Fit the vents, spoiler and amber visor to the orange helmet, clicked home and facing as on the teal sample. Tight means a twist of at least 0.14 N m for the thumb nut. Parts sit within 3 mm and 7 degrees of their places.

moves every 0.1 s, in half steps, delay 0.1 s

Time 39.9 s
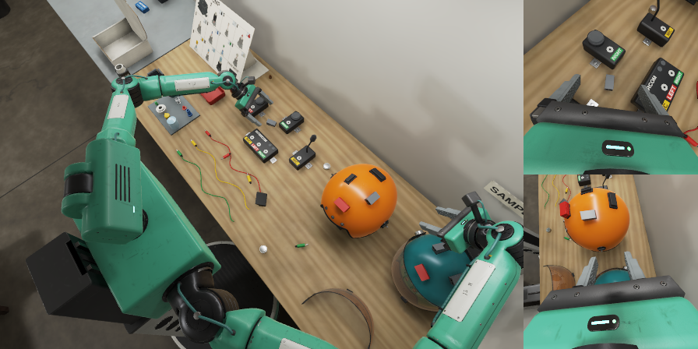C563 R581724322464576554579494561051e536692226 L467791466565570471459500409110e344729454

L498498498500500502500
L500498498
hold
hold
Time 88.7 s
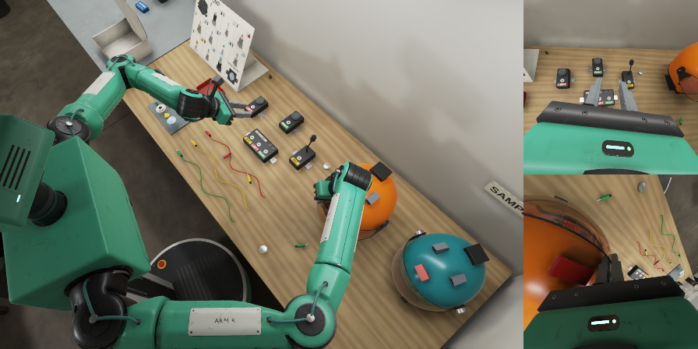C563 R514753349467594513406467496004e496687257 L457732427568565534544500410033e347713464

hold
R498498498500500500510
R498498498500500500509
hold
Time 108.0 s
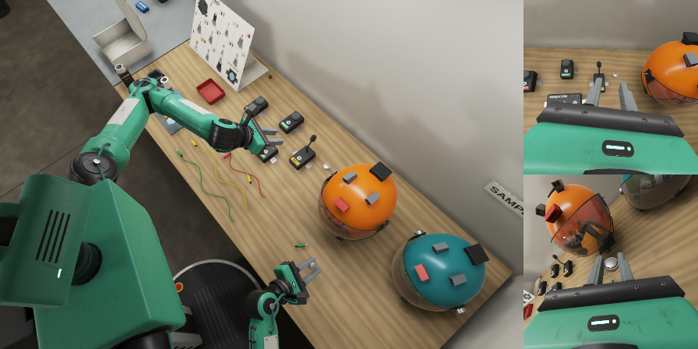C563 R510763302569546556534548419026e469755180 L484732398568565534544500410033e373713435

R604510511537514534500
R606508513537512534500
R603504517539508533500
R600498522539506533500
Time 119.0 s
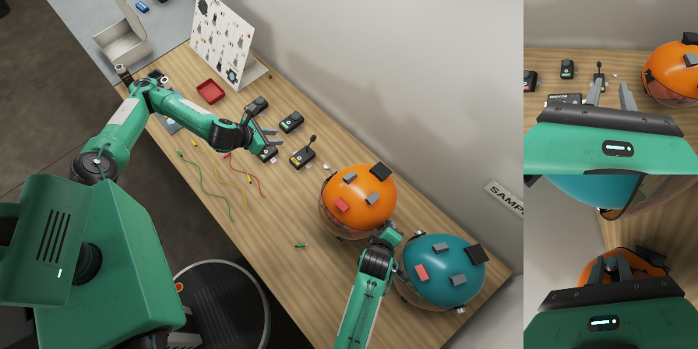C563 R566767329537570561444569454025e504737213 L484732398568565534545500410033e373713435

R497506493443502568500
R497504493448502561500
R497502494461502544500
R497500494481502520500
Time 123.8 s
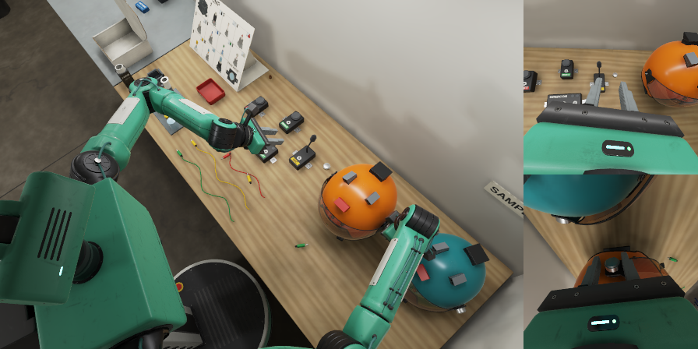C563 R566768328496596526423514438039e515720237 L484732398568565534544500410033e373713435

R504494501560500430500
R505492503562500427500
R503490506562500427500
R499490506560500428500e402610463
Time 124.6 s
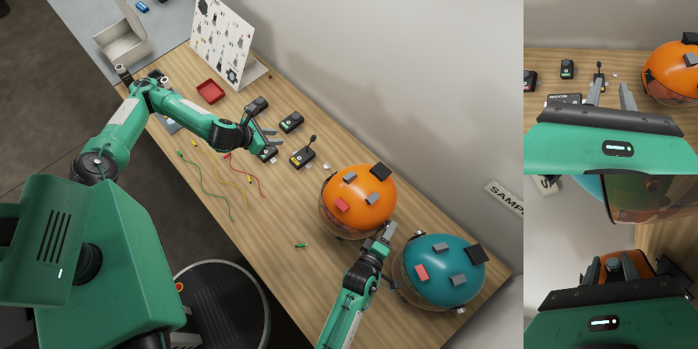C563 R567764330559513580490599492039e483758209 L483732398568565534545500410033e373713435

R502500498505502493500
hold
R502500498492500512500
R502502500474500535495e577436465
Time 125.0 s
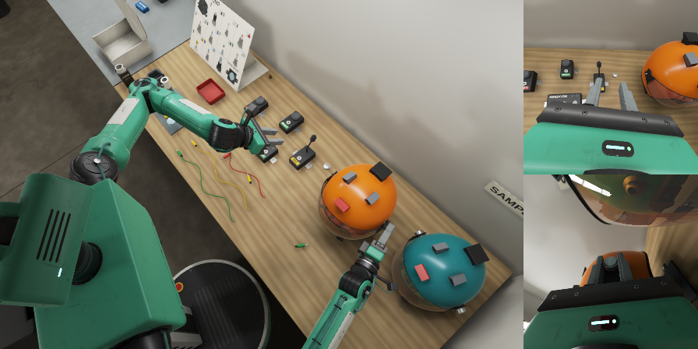C563 R567765330560501580500600499025e476763212 L484732398568565534544500410033e373713435

R502504500455502555500
R502506498447502565500e632368488
R501508496444502569500
R499510494440502570500e589396563
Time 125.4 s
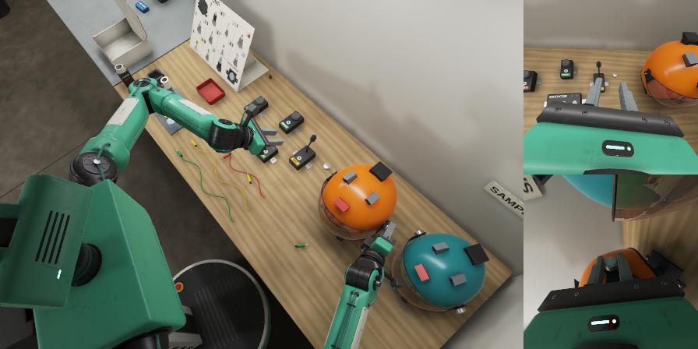C563 R567766330552543574466590472025e498743205 L484732397568565534545500410033e373713435

R499510494440502570500e567420597
R497508494440502572500
R497508493443502568500
R497506493448502561500
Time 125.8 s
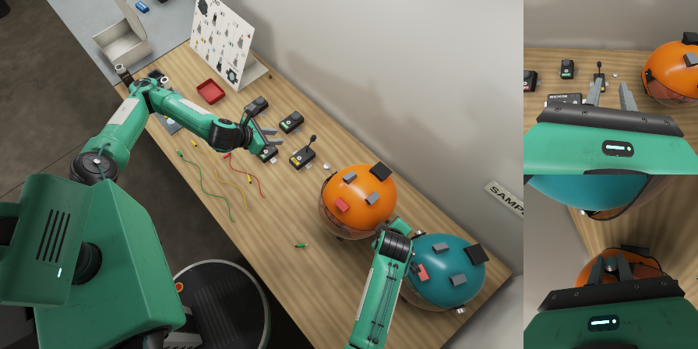C563 R566767329516588544429541442025e513724223 L483732398568565534545500410033e373713435

R497502493461502544500
R499502494479502520500
hold
hold
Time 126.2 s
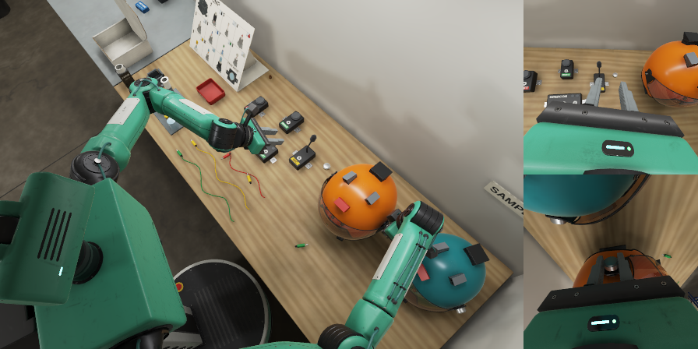C563 R565767328485597518422499437025e516714244 L484732398568565534544500410033e373713435

hold
R499502496500500500514
hold
hold
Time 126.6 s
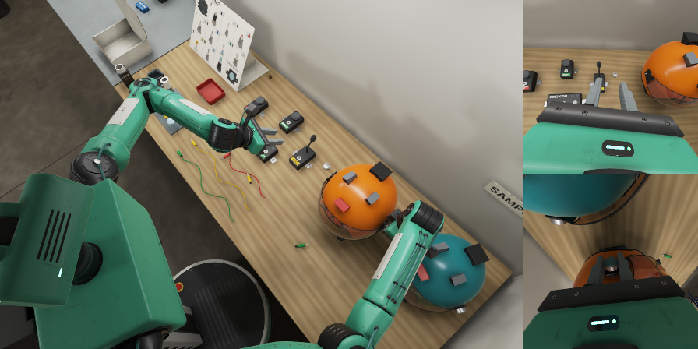C563 R565767328485597519422500437032e516715244 L483732398568565534544500410033e373713435

hold
R501498496510500486500
R505498495528500464500
R507498495543500447500
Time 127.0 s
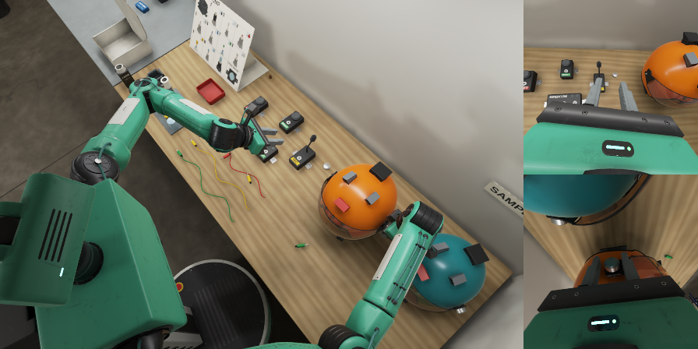C563 R565768328488597521422504437039e516716241 L484732398568565534544500410033e373713435

R508496499553500435500
R507494503558500430500
R503492504562500427500
R501490506562500427500
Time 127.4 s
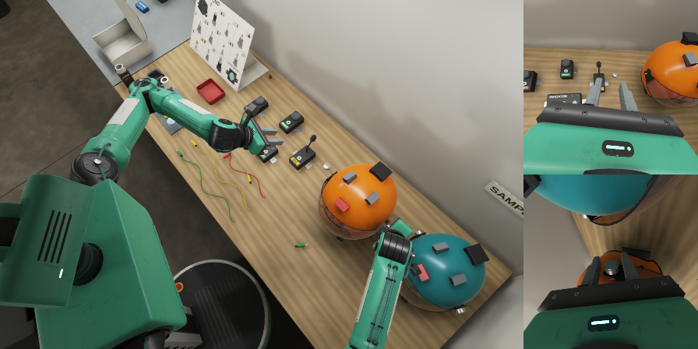C563 R567768328530580553437558448039e511728215 L483732397568565534544500410033e373713435

R497490507562498427500
R497490507558498430500
R496492503551500438500
R497500496536502455483
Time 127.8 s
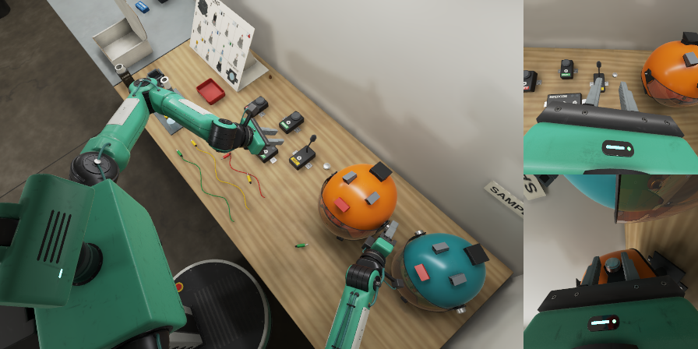C563 R567765330557526578479596483039e492749205 L484732398568565534544500410033e373713435

R499506494518502476500
hold
hold
R502498500490502512500
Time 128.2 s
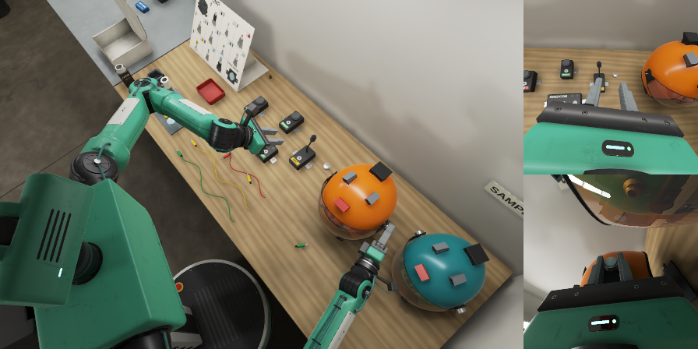C563 R567765330560501580500600499025e477763212 L484732398568565534544500410033e373713435

R502500502472502536496e585426464
R502504502459500552500
R502506500453500562500e634356485
R502508498447502565500
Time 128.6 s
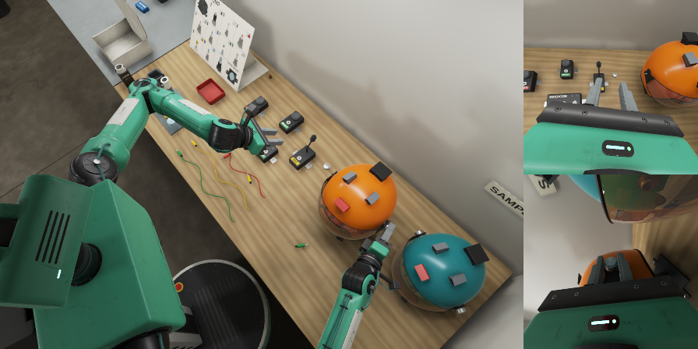C563 R567766329557528577478596481025e492748205 L484732397568565534544500410033e373713435

R501510496441504568500
R499510494440504570500
R499510494440502572500
R497508494444502569500
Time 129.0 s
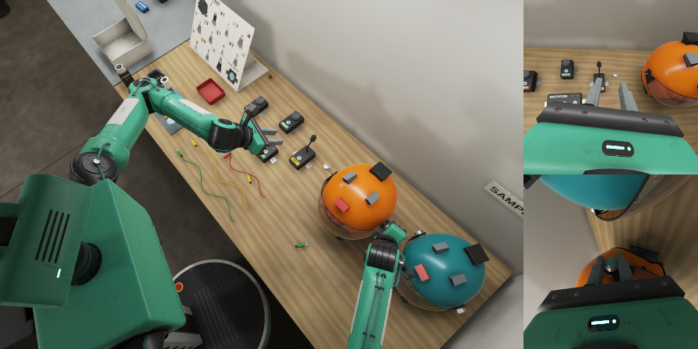C563 R566767329529579554437559449025e513723214 L483732398568565534545500410033e373713435

R497506494447502563500
R497504494458502548500
R497502494478502524500
R499502496493502505500
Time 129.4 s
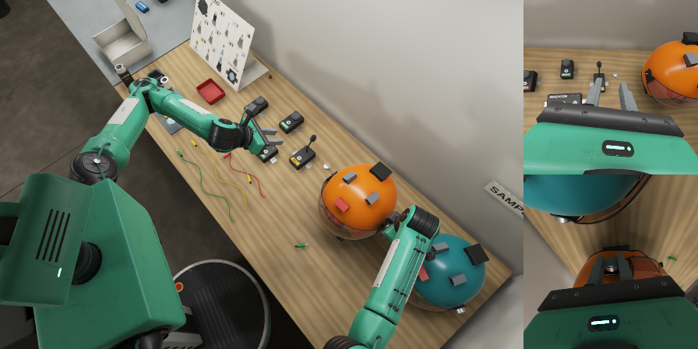C563 R565767328487597521423503437025e517712241 L483732398568565534545500410033e373713435

hold
hold
R499502496498500500514
hold
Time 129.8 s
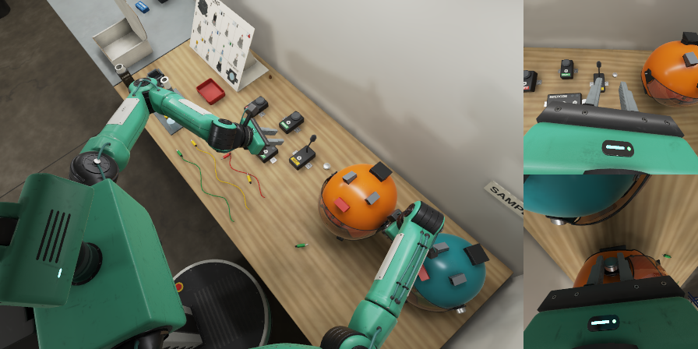C563 R565767328485597519422500437025e517711243 L483732398568565534544500410033e373713435

hold
hold
R499496496508500490500
R504498497525500469500
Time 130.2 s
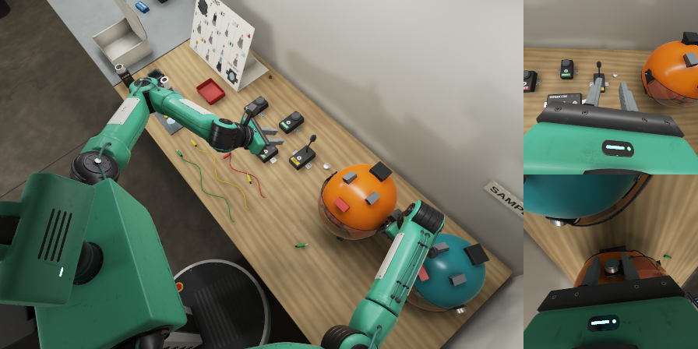C563 R565768328485597518422499437039e517711243 L484732398568565534544500410033e373713435

R507500497541502450500
R506498497553500437500
R504494501558500430500
R505492503560500428500
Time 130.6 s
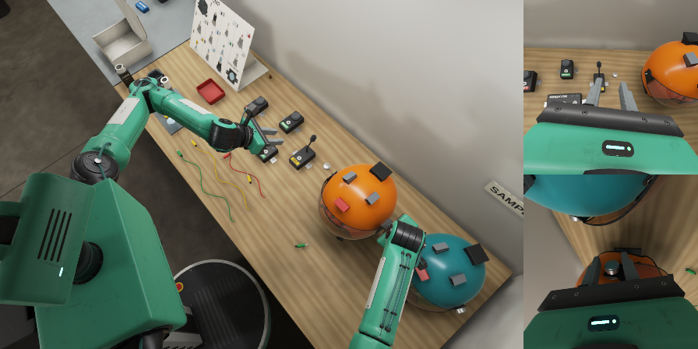C563 R567768328516589542429540443039e515719222 L484732398568565534544500410033e373713435

R501490506560498428500
R500490508557498432500
R497490507555498435500e391640492
R497490505552500439500e363656530
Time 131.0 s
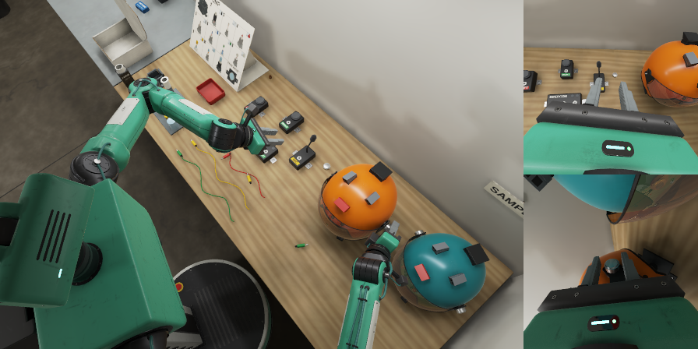C563 R567766329552546572464588470039e503736204 L483732398568565534544500410033e373713435

R498496498545502445483
R499502494528502464500
R499504494
hold
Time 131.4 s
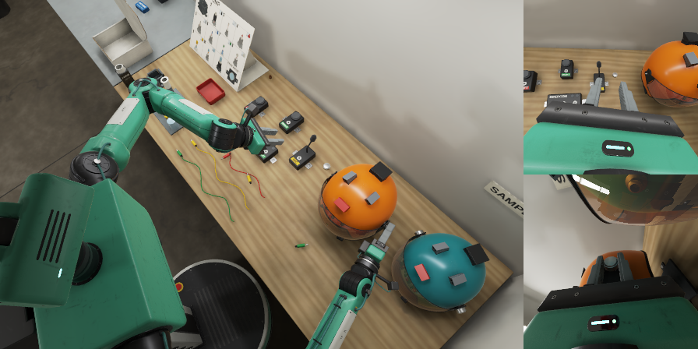C563 R567765330560502580499600498025e478762211 L483732398568565534545500410033e373713435

R501498496497502505500
R502498498482502524495
R502500500465502543500
R502504498457500555500e642352465
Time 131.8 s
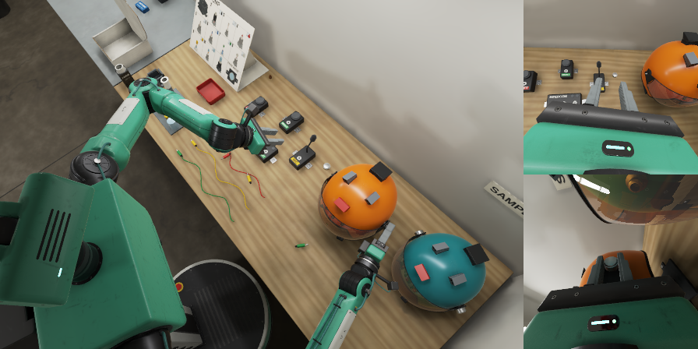C563 R567765330560509580493600494025e482758209 L483732398568565534544500410033e373713435

R501504496454502557500
R501506494450502558500
R501508494448502561500e576390557
R500508492445502563500e554420583
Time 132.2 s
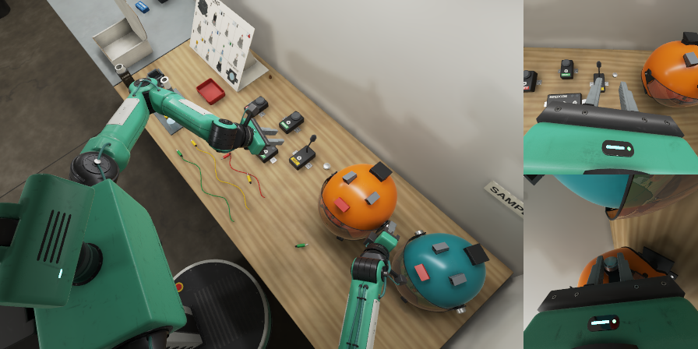C563 R566767330545558568454580462025e509727206 L484732398568565534545500410033e373713435

R498508490441502568500
R498506490441502568500
R498504490446502561500
R498502490458502548500
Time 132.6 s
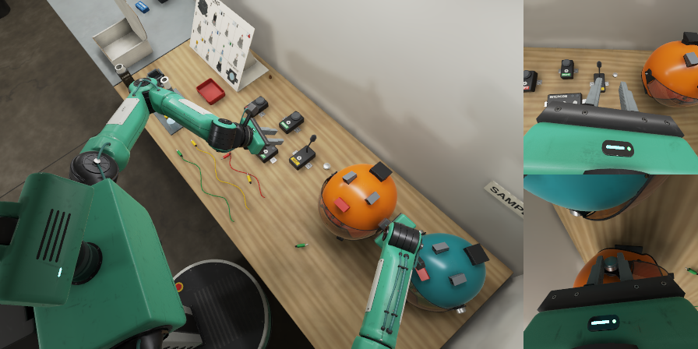C563 R565767329506593536426529439025e518712227 L483732398568565534545500410033e373713435

R499500492478502524500
hold
R501500494498502500500
hold
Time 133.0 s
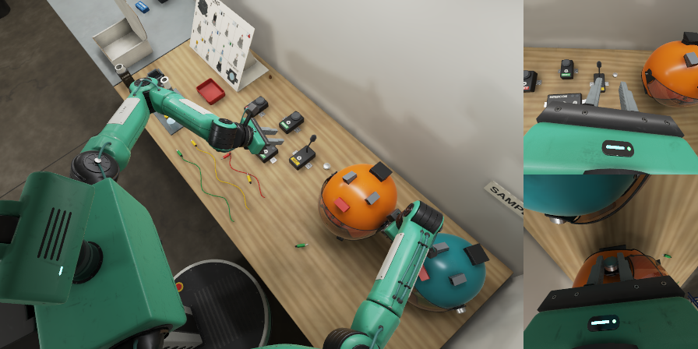C563 R565768329485597519422500437025e518708242 L484732398568565534544500410033e373713435

R501500494
R501500494498502500514
hold
hold
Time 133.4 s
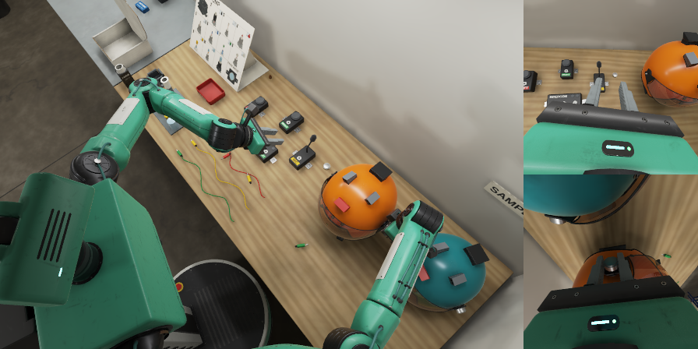C563 R565768328485597519422500437034e518708243 L483732398568565534544500410033e373713435

hold
R500498498506500491500
R506500497525500469500
R509500494541500448500
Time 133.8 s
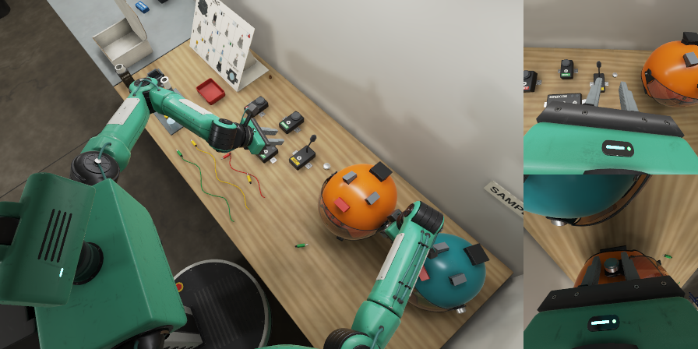C563 R565768328487597520422502438039e519709241 L484732398568565534544500410033e373713435

R507496495553500435500
R504494499557498432500
R503492504557498432500
R501492506553498437500
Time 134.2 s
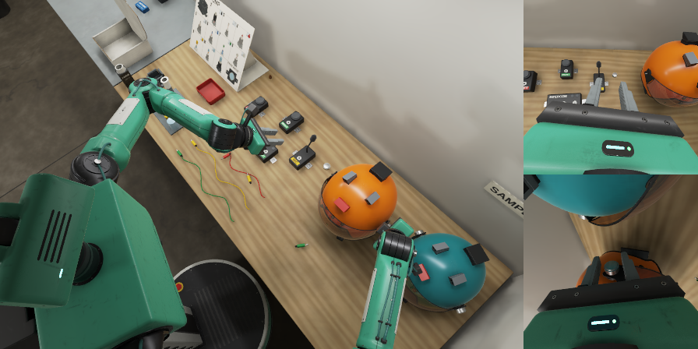C563 R567768328527582551435555447039e515717215 L483732397568565534544500410033e373713435

R497492507550498440500
R497492507548500442500
R497490505549500444500
R498492502548500442500
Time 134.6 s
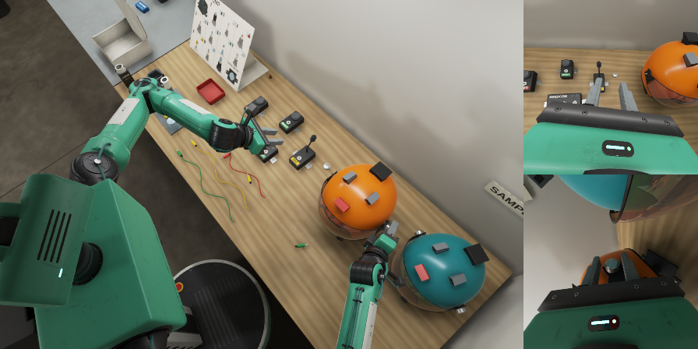C563 R567766330554539574469592474039e502737203 L484732398568565534544500410033e373713435

R499500494538502452483
R498508490520504476500
hold
hold
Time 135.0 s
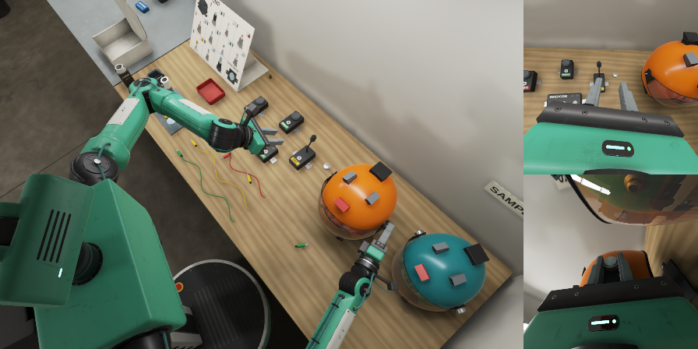C563 R567765330560501580500600499025e478762211 L483732398568565534545500410033e373713435

R504498497492500510500
R504500499475500531495
R504502497464502547500e632368453
R503504495459502552500e623358481
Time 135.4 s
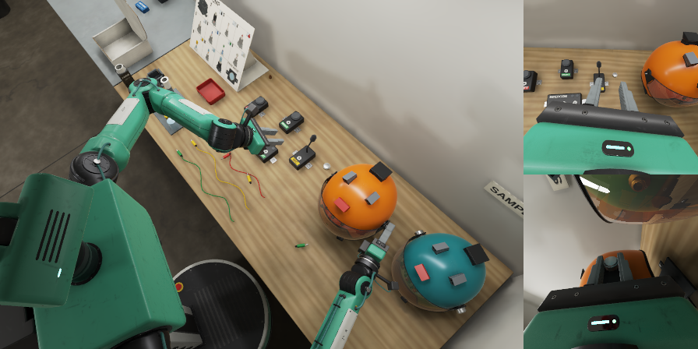C563 R567765330559513579490599491025e487754206 L483732398568565534544500410033e373713435

R503506495457502553500
R503508493453502554500e588376534
R503508493450502558500e568398559
R502510491447504563500
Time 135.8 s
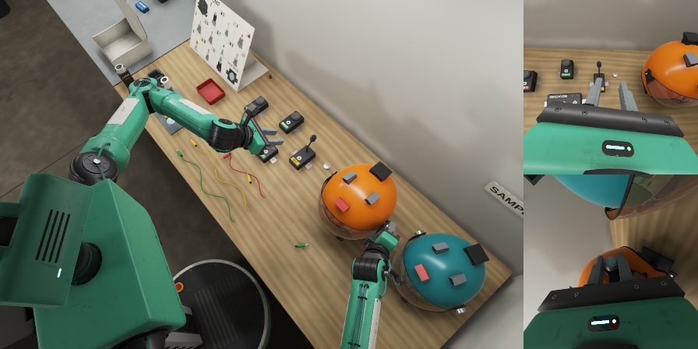C563 R566766330545558568453580462025e510725206 L483732398568565534545500410033e373713435

R500510490443504566500
R500508490443502566500
R498506490447502563500
R498504490456502549500
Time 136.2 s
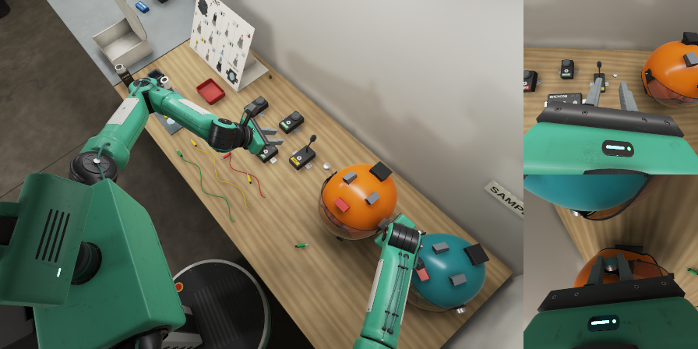C563 R565767329506593537426529439025e519710226 L483732398568565534545500410033e373713435

R500502492476502525500
hold
R502502491
hold
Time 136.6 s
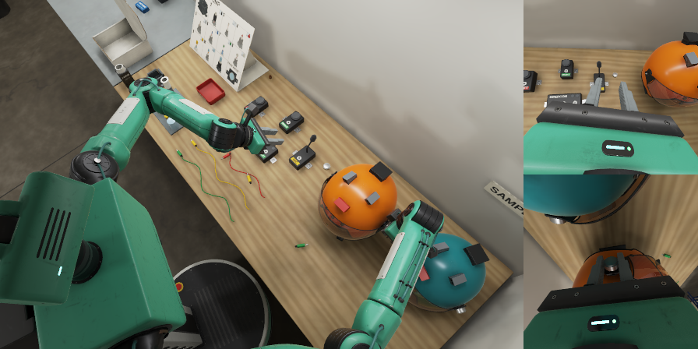C563 R565767328485597519422500437025e519707242 L483732398568565534544500410033e373713435

R502502491498502500514
hold
hold
hold
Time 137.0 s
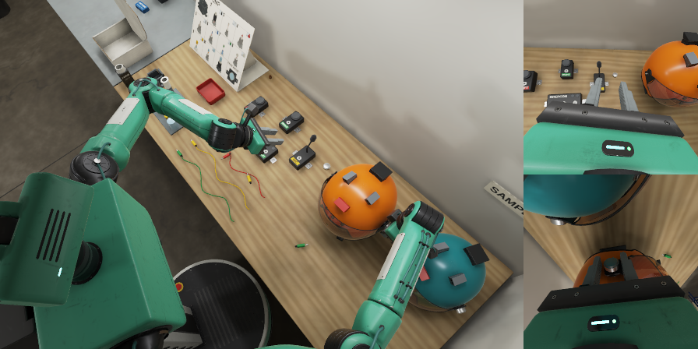C563 R565768328485597519422500438039e519707242 L483732398568565534544500410033e373713435

R498498498506500491500
R504498497523500469500
R507498497541500450500
R507496497553500435500e488534368
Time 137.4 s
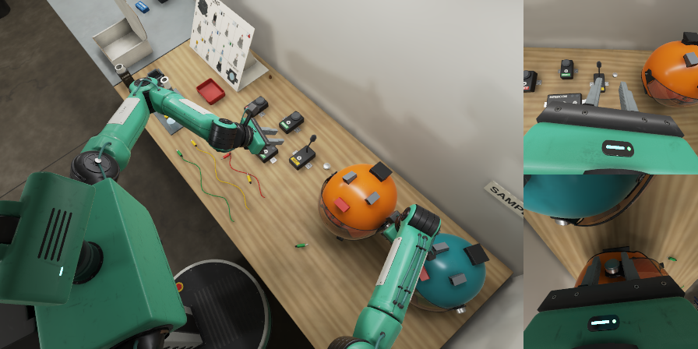C563 R566768328494597525422511438039e519708235 L484732398568565534544500410033e373713435

R504494499556498431500
R501492504555498435500
R499492506552498439500
R499492506548498442500
